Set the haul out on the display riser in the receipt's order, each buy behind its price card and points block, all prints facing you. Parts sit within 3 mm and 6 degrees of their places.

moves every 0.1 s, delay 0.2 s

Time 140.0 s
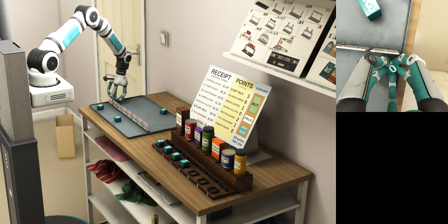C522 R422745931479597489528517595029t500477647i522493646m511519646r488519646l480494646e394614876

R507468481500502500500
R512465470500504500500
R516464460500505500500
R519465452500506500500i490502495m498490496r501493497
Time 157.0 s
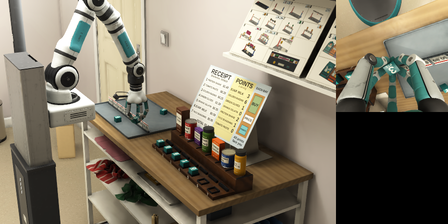C522 R464729806499600501569500573028t500477647i521493646m512518646r489518646l480494646e420579777

R534498444499505499500
R534499444499505499500m501490496r500489496
R534499444499505499500
R534500444499504500500
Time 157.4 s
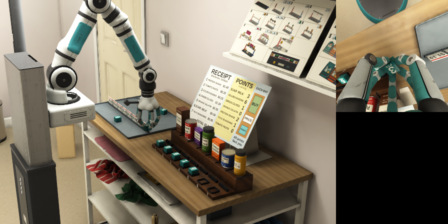C522 R478728782499600501574500567028t500477647i521493646m512518646r488518646l480494646e426580766

R534500443499504500500
R534501443499505499500
R534501444499505499500
R534501444499504500500t500512494i486503493m502491497r499489496
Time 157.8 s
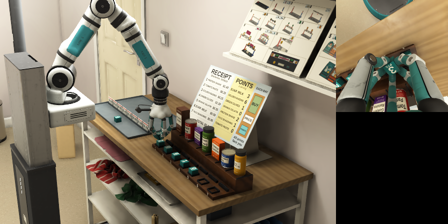C522 R493729757500600501579500562028t500477647i521493646m512518646r488518646l480494646e434583755

R534502444499504500500
R534503444499505499500
R534503444499505499500
R533504445499505500500
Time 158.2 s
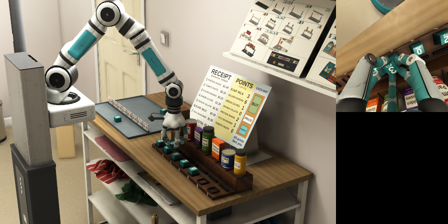C522 R509730733499600501583500556028t500477647i521493646m512518646r488518646l480494646e442591744

R532505446499505500500
R530506448500504499500i487503493l511502494
R527507453500504499500
R524508459499504499500
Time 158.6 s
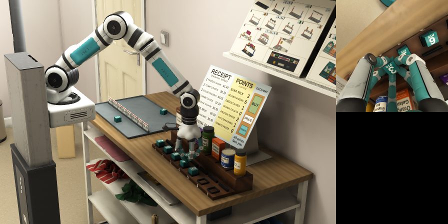C522 R523732709499600501586500550028t500477647i521493646m512518646r488518646l480494646e451602732

R520508467499503499500
R515509473499502499500
R510509481
R506509488500501499500
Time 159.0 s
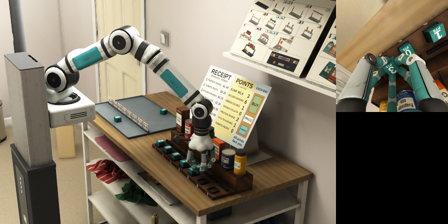C522 R533737694499600500589500546028t500477647i521493646m512518646r488518646l480494646e457614725

R503507494
hold
R499499500499500500500
hold
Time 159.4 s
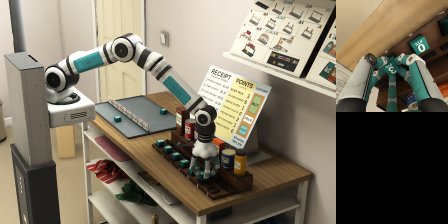C522 R535740690500600501589500545028t500477647i521493646m512518646r488518646l480494646e458619723

R499499501
hold
R499500501499499501500
R499501501
R498503501499499501500
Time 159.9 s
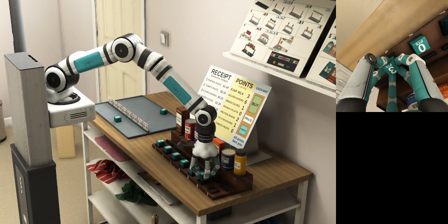C522 R535740690499600500589501546028t500477647i521493646m512518646r488518646l480494646e459619723

R498504501i486503493r499490496l512501495
R499505501
R499506501
R499506501
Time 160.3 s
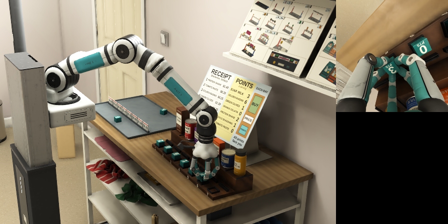C522 R535742690498600499588502547028t500477647i521493646m512518646r488518646l480494646e459620723

R499504500
hold
Ri486502493m502492498l510501496
hold
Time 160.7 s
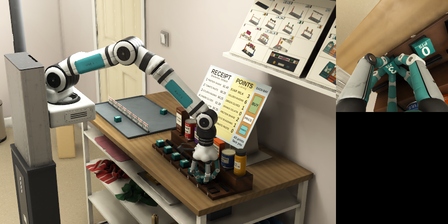C522 R535744690498600499588503547028t500477647i521493646m512518646r488518646l480494646e460622723

hold
Rt500506497i493501497m501496499r500495498l505500498
R498501500t500501500i500501500m500499500r501500500l501500500
Rt500499500i501500500m500501500r500501500l499500500
R498500500m501501500r499501500
R498499501t500499500i500499500l499499500
R498497501i501499500m502501500r498501500l499499500
R499490501t500495499i505498499m504504500r495504500l495498499
R499481502t500491499i508497500m507507500r493507500l489496499
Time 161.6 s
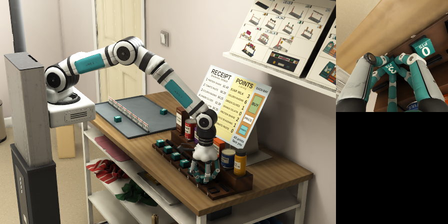C522 R535744690498600499588503547032t500475647i523492647m513520646r488519646l478493647e460621723

R498472505t500490499i509497500m507508500r493508500l489496499
R496466510500499500500t500494500m505506501r495506501l492497501
R495459518l496499501
R493456528500498500500
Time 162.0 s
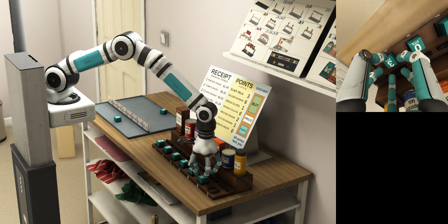C522 R534733693498600498588502547051t500465646i532489646m519527646r481527646l468489646e457614725

R491457538
R490461546501497500500
R488466552501497500500
R487472555500497501500
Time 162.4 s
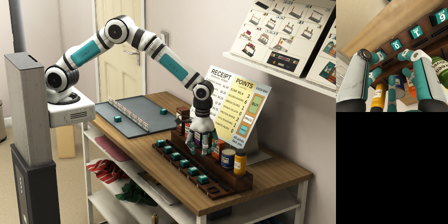C522 R531715708499600498587502550053t500465646i533489646m520528647r480528647l467489647e449599735

R487477558500496501500
R488481559501496500500
R487484559501497500500
R486487560501497500500
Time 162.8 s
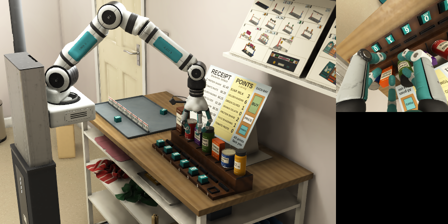C522 R526705734499600498584502555053t500465646i533489646m520528647r480528647l467489647e440589746

R487490561501496500500
R487492561501496501500
R487494560501496501500
R486496560501496500500
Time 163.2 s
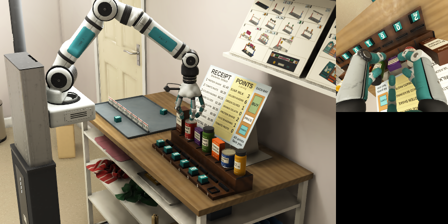C522 R520700761499600498581502559053t500465646i533489646m520528647r480528647l467489647e434584757

R487497561501496500500
R487499561501496500500
R487502560501497500500
R487503560501497500500
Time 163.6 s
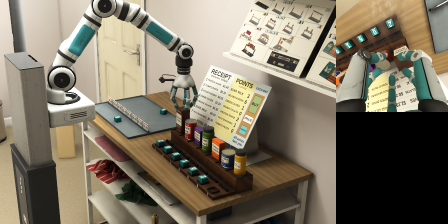C522 R514700788499600499577502564053t500465646i533489646m520528647r480528647l467489647e431583766

R487504560501496500500
R487506560501496500500
R487508559501496500500
R487509559501496500500
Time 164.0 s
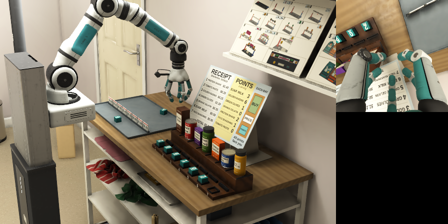C522 R509702815499600499573502568053t500465646i533489646m520528647r480528647l467489647e431585777

R487511559501497500500
R487513559501497499500
R488515558501496499500
R488517557501496500500
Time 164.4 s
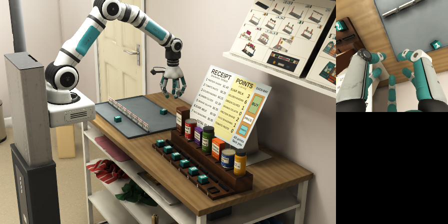C522 R503707842499600499570501572053t500465646i533489646m520528647r480528647l467489647e433592790

R488520555502497500500
R488523554502497500500
R489526550501497500500
R490529544501497499500
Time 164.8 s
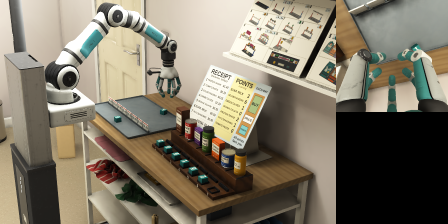C522 R497716867499600499566501575053t500465646i533489646m520528647r480528647l467489647e435604804

R493530536501497499500
R494529527
R496527518501499500500
R498524510
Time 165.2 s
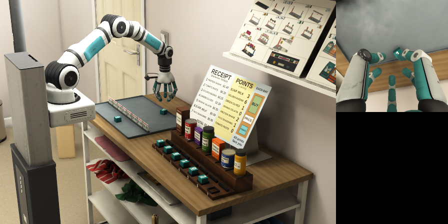C522 R494730884500600499563501578053t500465646i533489646m520528647r480528647l467489647e436619815

R499519504
R499514501
R499507500
hold
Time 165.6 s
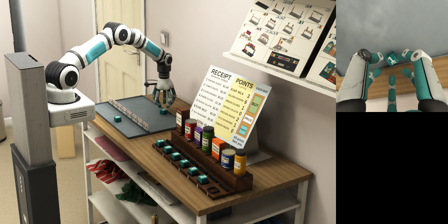C522 R493739888500600499563501578053t500465646i533489646m520528647r480528647l467489647e437626819

hold
hold
R500503498t500503500i497501500m498497500r502497500l504501500
R500507498501500500500t500505500i496502500m497496500r503496500l505502500
R499511498m497496500r503496500l505502500
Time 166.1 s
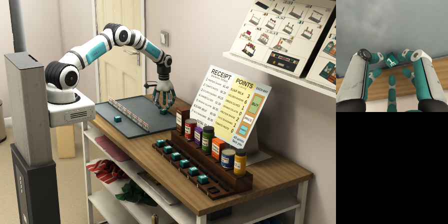C522 R493740888500600500563500578053t500465646i533489646m520528647r480528647l467489647e437627819

R499512498t500505500i496502500m497496500r503496500l505502500
R499511498t500505500i496501500m497496500r503496500l505502500
R500507499t500505500i496501500m497496500r503496500l505501500
R500503499t500505500i496501500m497496500r503495500l506501500
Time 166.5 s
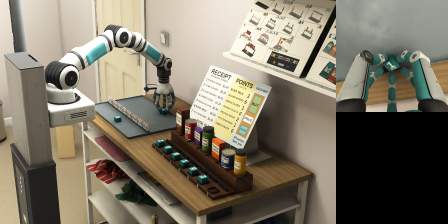C522 R493745888500600500563500578042t500471646i529491646m517524647r483523647l473491647e438630819

Rt500505500i496501500m497496500r503495500l506501500
Rt500505500i496501500m497496500r503495500l506502500
Rt500499500i495501500m497495500r500499500l506502500
Rt500499499i495502500m500499499l501501499
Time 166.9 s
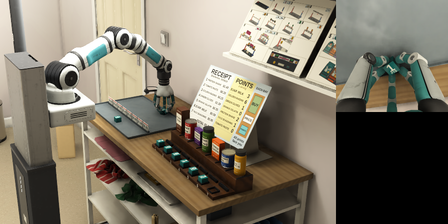C522 R493747888500600500563500578032t500476647i524492647m514520647r486519647l478493647e438630820

Rt500502499i499500500m499498499r502497499l503501499
Rt500507498i496502498m496495497r505493497l508503496
R499499498t500510497i491503495m493490495r508489494l513504494
Rt500508497r506490495l512504494
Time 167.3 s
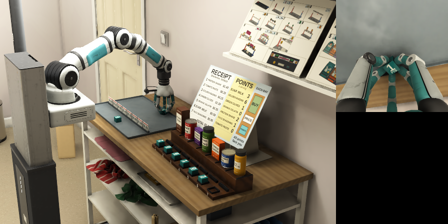C522 R493747888500600500563500578031t500475647i522493647m513519647r487519648l479493648e438631820

Rm496491496
Rm498492497r502491497
R500498499t500508496m499492496r501491496
R500490498
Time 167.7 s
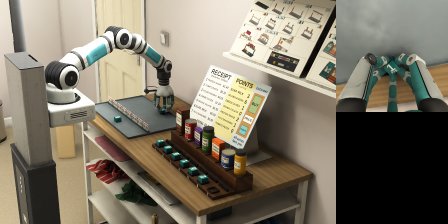C522 R493747888500600500563500578027t500476647i522493647m510518646r490518647l480494647e438630820

R500481497500501500500
R501471493500503500500m499491497r500490496
R502464487500505500500
R504458478500509500500
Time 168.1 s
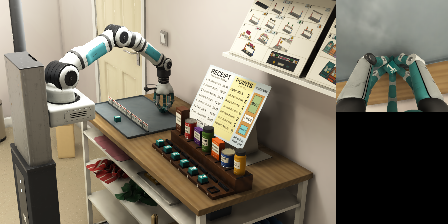C522 R493742887500600500564500577027t500476647i522493647m511518646r490518646l480494647e437625818

R506455468500514500500t500509496m500491497
R509456459500519500500
R511460451500523500500t500510496i489503495m500489496r501489496l512504494
R511465446500525501500t500511495i488504494m499488495r501487495l514504493
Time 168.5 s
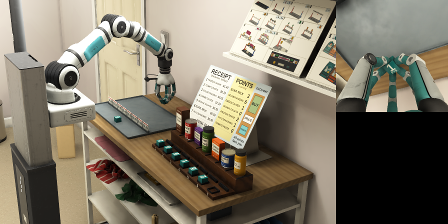C522 R495723876500600501576499565027t500476647i522493647m511517646r490518646l480494647e435608808

R512470443499527501500
R513475440499528501500
R513478439499528500500
R513481438499529500500r500487495
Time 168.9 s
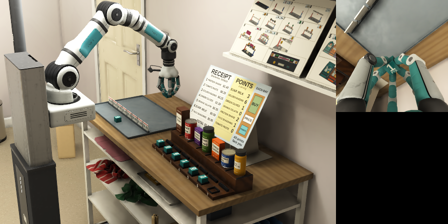C522 R501709853500600501595500531027t500476647i522493647m511517646r490517646l481493647e433594793

R513484438499529501500
R513487437500529501500t500512494i487504493m500488495
R513489437500529500500
R513490436499530500500t500511495i489504495m501490497r499489496l512504494
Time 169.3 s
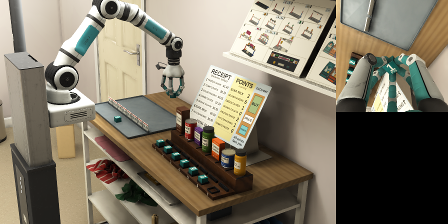C522 R507702826500600501599500487027t500476647i522493647m511517646r489517646l481493647e431586779

R513492436499530500500i489504494m501489496r499488495l513504493
R514495437499529500500t500512494i488504493r499487495l514504492
R513496437499529500500
R513497436499530500500l514504493
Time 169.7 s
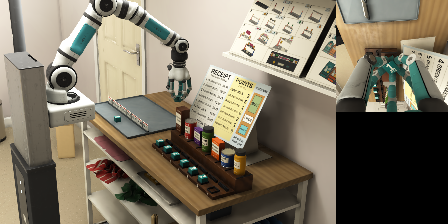C522 R514698798500600501583500444027t500476647i522493646m511517646r489517646l481493647e431583768

R513499436500530500500
R514501436500530500500
R513502437499530500500
R513504437499529500500
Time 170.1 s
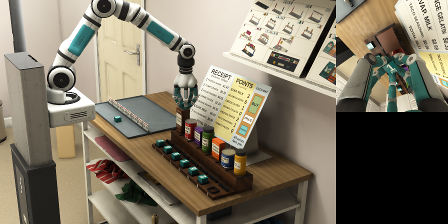C522 R520698770500600501550501413027t500476647i522493646m511517646r489517646l481493647e433583758

R513505437499529500500
R513507437499530500500
R513509438499529500500
R512511438499529500500
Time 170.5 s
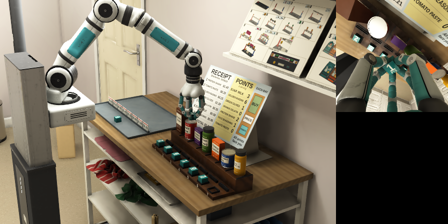C522 R526700742499600501506501400027t500476647i522493646m511517646r489517646l481493647e439587748

R512513439499529499500
R512516440499529499500
R512518441499528500500
R512522442499527500500t500513494i488503495
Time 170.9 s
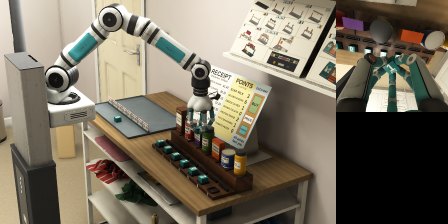C522 R533705715500600501462500408027t500476647i522493646m511517646r489517646l481493647e447596736

R512525443499527499500
R511529448499525499500
R509532454500522499500
R507533464499518499500
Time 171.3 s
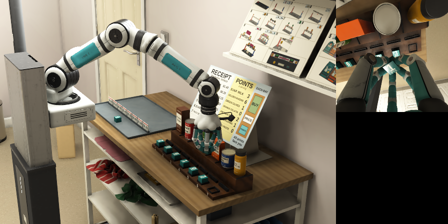C522 R539716689499600500427500431027t500476647i522493646m511517646r489517646l481493647e455612723

R505533473499513499500
R503531484499508499500
R502527491499505499500
R501520495t500511495i489502495m501491497r499490497l513503494
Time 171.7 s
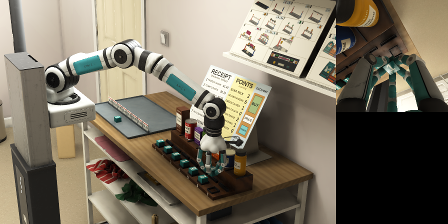C522 R542731674499600501413500452027t500476647i522493646m511517646r489517646l481493647e459628716

R499514498500501500500t500509496i491501496m501493498r499492498l511503495
R499506500r499492497
Rr499491497
hold
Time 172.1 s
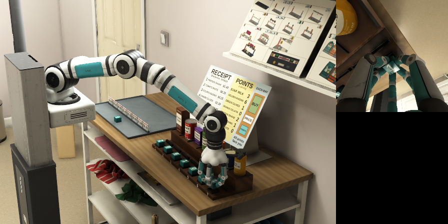C522 R542740672499600500411499455027t500476647i522493646m511517646r489517647l480493647e461634714

hold
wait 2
R498499501
R498499502
R498498502
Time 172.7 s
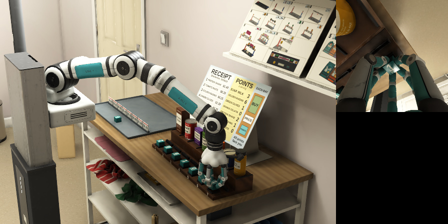C522 R542740672499600500411500455027t500476647i522493646m511517646r489517647l480493647e461634715

hold
hold
hold
R499500500500501501500
R499501500
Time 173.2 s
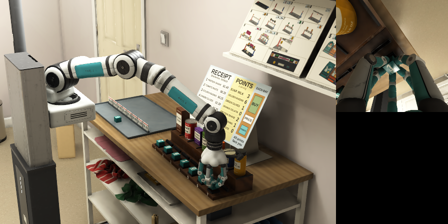C522 R542740673499600500411500455027t500476647i522493646m511517646r489517647l480493647e461633715

R499502500500501501500
R498502500
R498503500
R498505500
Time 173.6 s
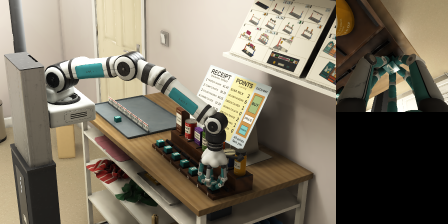C522 R542741672498600500410498456027t500476647i522493646m511517646r489517647l480493647e461635715

R499505500
R499505501
hold
hold
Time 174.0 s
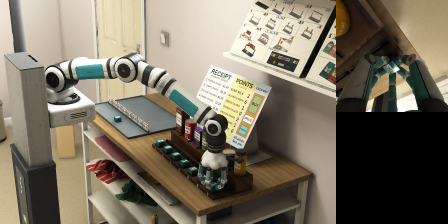C522 R542743672498600500410498456027t500476647i522492646m511517646r489517647l480493647e462637714

Ri492502496l512502494
hold
Rt500508497i493501497m500494498r500494498l509502496
R499500500t500503499i497500499m500498499r500498499l503501499
Rt500499500i500499500m500501500r499500500l499500500
